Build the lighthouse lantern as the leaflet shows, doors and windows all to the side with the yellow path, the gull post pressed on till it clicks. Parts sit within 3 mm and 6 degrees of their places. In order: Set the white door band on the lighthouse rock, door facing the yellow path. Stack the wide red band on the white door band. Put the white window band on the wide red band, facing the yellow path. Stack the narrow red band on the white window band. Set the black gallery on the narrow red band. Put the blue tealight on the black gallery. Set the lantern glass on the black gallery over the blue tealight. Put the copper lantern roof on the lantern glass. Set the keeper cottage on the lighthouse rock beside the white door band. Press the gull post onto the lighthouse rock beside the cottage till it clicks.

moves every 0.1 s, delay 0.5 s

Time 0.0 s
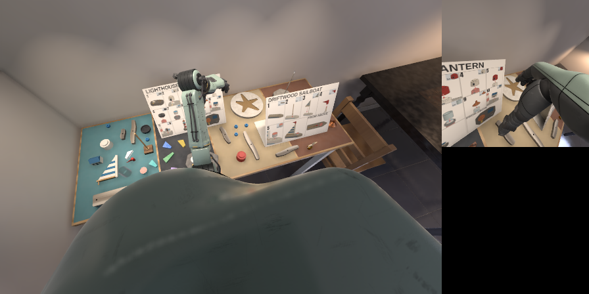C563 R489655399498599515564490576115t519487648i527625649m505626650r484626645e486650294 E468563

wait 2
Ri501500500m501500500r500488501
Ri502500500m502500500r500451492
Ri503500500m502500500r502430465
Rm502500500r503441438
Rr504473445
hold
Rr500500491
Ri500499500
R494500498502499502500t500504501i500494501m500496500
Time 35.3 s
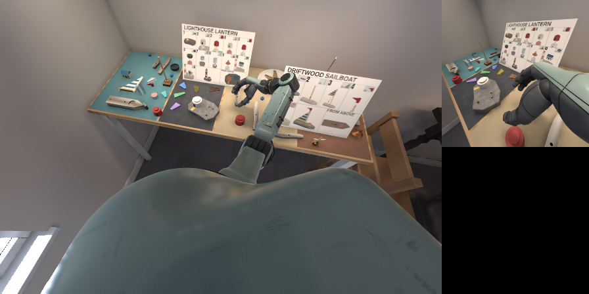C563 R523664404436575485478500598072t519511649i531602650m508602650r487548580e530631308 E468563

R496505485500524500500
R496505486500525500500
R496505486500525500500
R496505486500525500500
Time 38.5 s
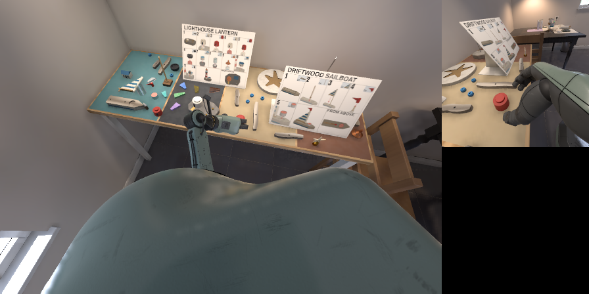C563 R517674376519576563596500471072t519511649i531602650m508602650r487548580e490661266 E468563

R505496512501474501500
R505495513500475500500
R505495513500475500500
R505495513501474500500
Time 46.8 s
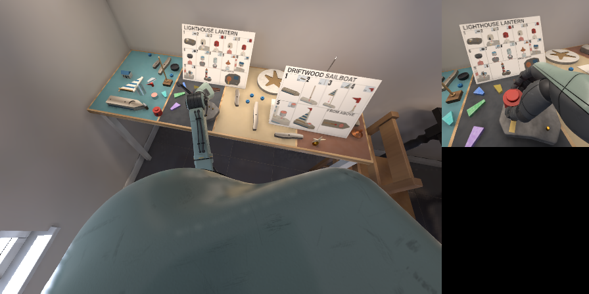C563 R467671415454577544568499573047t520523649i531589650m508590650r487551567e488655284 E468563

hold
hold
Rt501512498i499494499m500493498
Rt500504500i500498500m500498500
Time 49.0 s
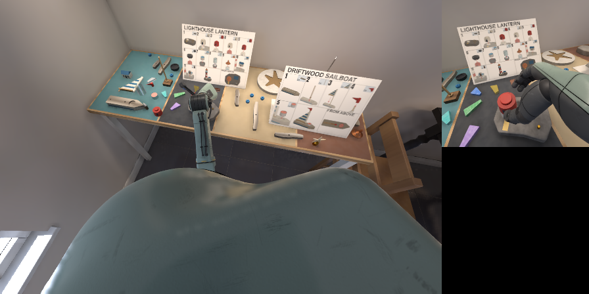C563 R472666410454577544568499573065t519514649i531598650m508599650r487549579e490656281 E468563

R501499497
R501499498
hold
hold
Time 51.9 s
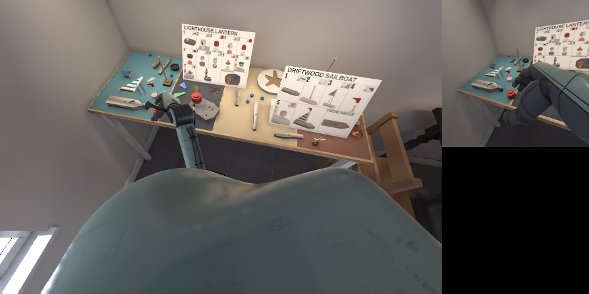C563 R427651372430571508511500599068t519512649i531600650m508599650r487549580e487660267 E468563

R501499500 B470501450
B467502445
R501499499 B465502439
B463502438
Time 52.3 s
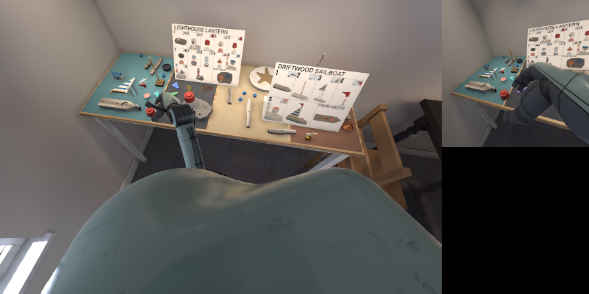C563 R427651372430571508511500599068t519512649i531600650m508599650r487549580e488660267 E468563

R500500500 B461502437
B461503434
B461503434
B462503438
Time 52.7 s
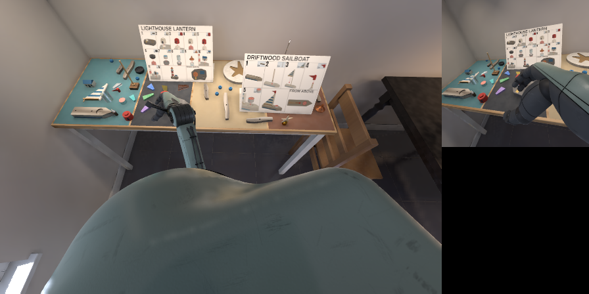C563 R427651372430571508511500599068t519512649i531600650m508599650r487549580e488660267 E468563

B464502441
R499500499500501500500 B466502444
B469502448
R499500500500500500500 B473502454
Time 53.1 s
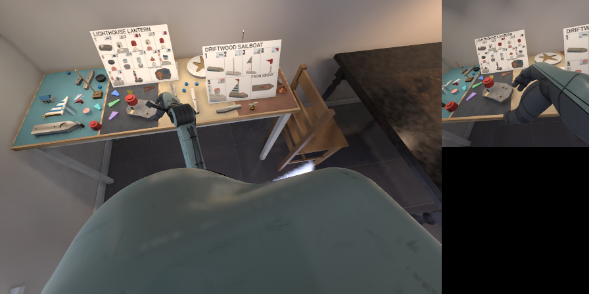C563 R427651372430571508511500599068t519512649i531600650m508599650r487549580e490660266 E468563

B476501462
B480501470
B485501476
B491501484
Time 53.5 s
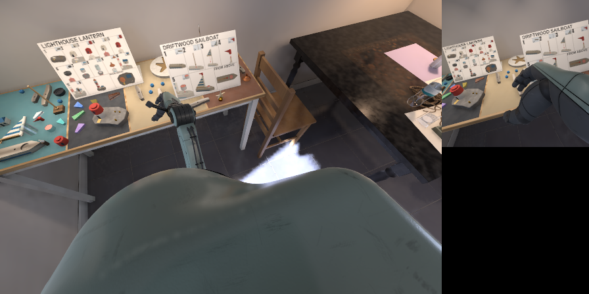C563 R427651372430570508512500599068t519512649i531600650m508599650r487549580e489660266 E468563

R498501500 B496501492
B501501496
B507501493
B514501486
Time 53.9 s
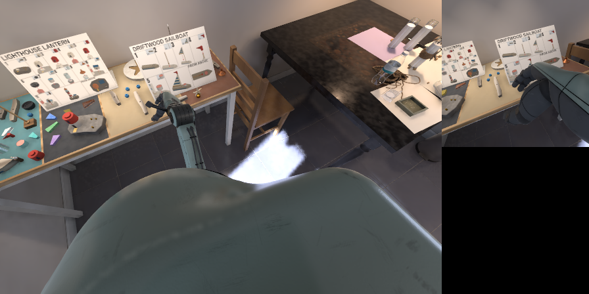C563 R427651372429570508511500599068t519512649i531600650m508599650r487549580e487660268 E468563

B521500478
R500501502 B526500471
R501501502 B532500466
B537499461
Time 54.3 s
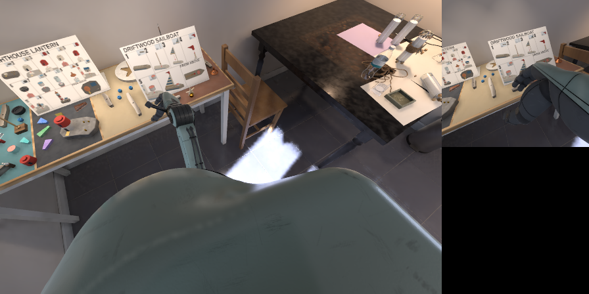C563 R427651372429570508512500599068t519512649i531600650m508599650r487549580e487660267 E468563

B542498454
B547498451
R500501502 B551498449
B555497445
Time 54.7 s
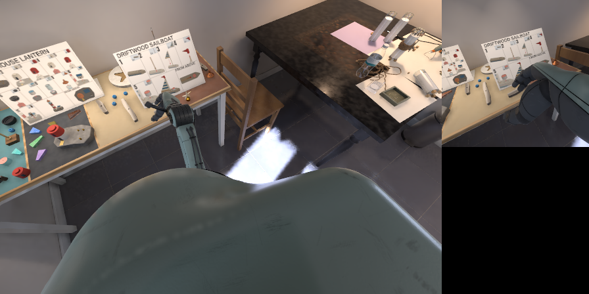C563 R427651372430570508512500599068t519512649i531600650m508599650r487549580e487660269 E468563

B558496441
B561496440
B562496440
B563496439
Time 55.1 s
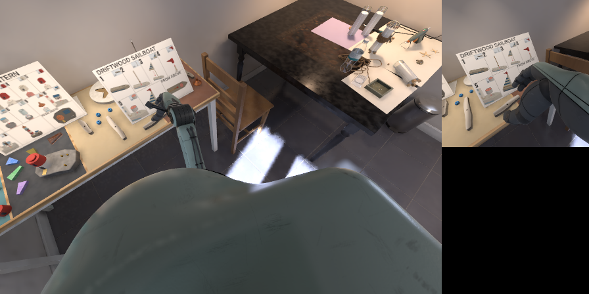C563 R427651372430570508512500599068t519512649i531600650m508599650r487549580e487660268 E468563

R501500500 B564496439
B564496440
B563496440
B561496442
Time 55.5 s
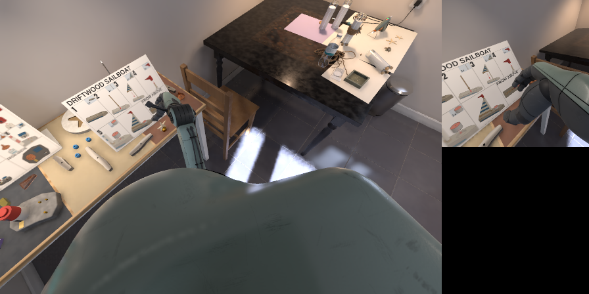C563 R427651372430571508512500599068t519512649i531600650m508599650r487549580e488660268 E468563

B559496445
B556496449
B553497452
B550497456
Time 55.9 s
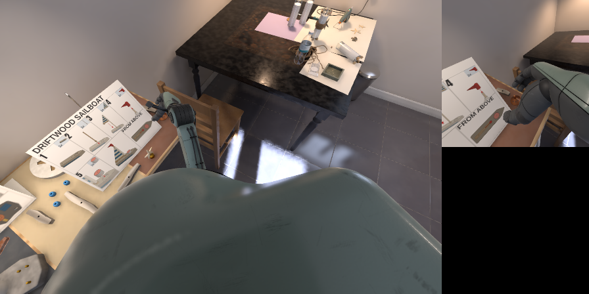C563 R428651372430571508512500599068t519512649i531600650m508599650r487549580e488660268 E468563

B545497459
B540498464
R500499499 B534498470
B529498474
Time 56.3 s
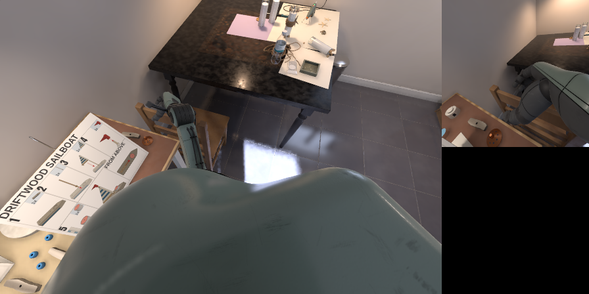C563 R428651372430571508511500599068t519512649i531600650m508599650r487549580e488660267 E468563

B523499479
B517499487
R499499498 B511499490
hold
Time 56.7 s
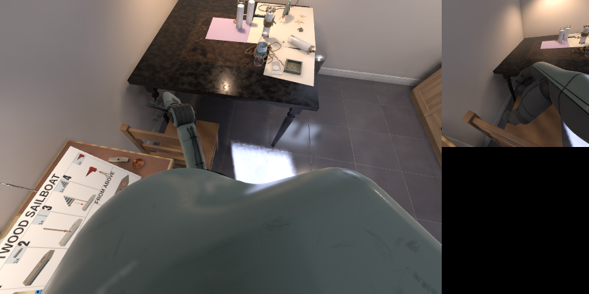C563 R428651372430571508511500599068t519512649i531600650m508599650r487549580e487660269 E468563

hold
hold
hold
R500501501
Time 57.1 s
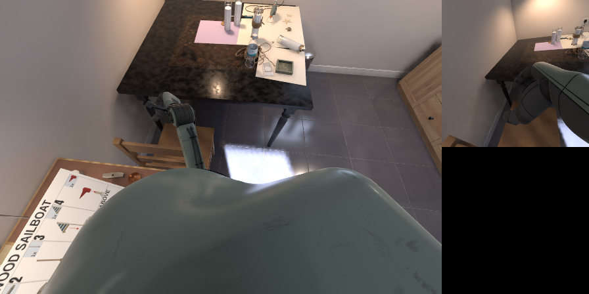C563 R427651372430571508511500599068t519512649i531600650m508599650r487549580e488660267 E468563

hold
hold
hold
hold
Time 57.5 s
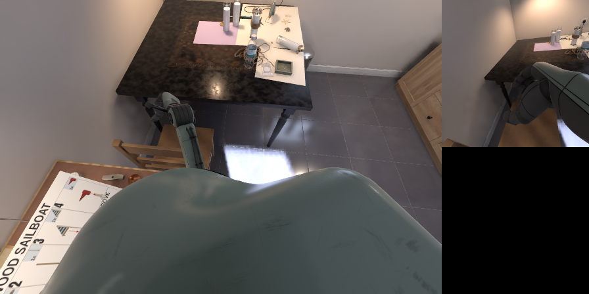C563 R427651372430570508511500599068t519512649i531600650m508599650r487549580e487660268 E468563

hold
E501500
E514500
E539500
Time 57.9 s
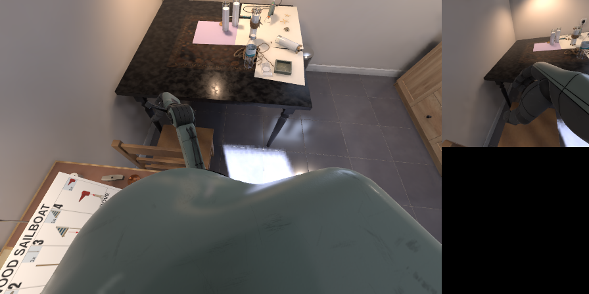C563 R427651372430570508512500599068t519512649i531600650m508599650r487549580e487660267 E468563

E572500
E603500
E627500
E641500
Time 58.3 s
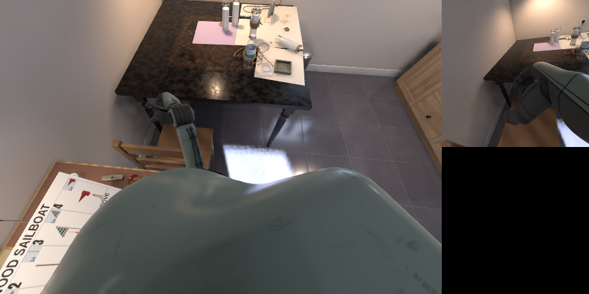C563 R427651372430570508512500599068t519512649i531600650m508599650r487549580e487660267 E468563

E642500
E631500
E608500
E576500
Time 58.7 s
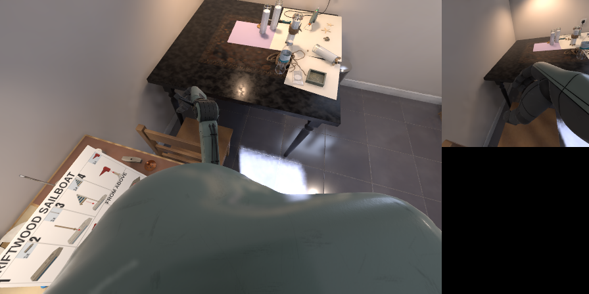C563 R465651386434570526537500593068t519512649i531600650m508599650r487549580e497660270 E483563

hold
hold
hold
hold
